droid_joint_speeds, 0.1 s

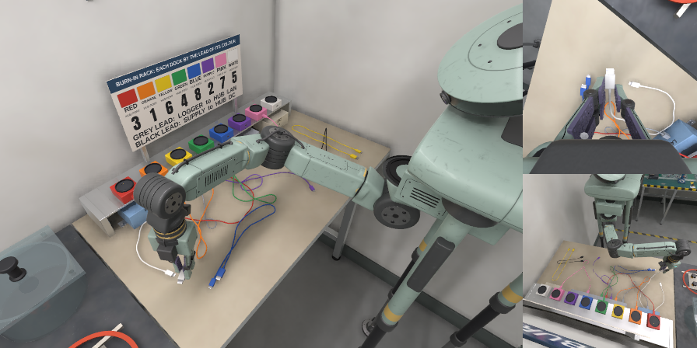R joints -17 105 -78 78 102 -104 -25, 536 483 949, 1 1 -100, 84 54 1, 15. Torso joints 580. Base. Camera 150 638 1582, 49 -56 -67, -76 -66 -1

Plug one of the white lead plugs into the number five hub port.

[0.26, 0.04, 0.09, 0.20, 0.10, -0.05, 0.68, 0.93, 0.000, 0.000, 0.000, 0.00]
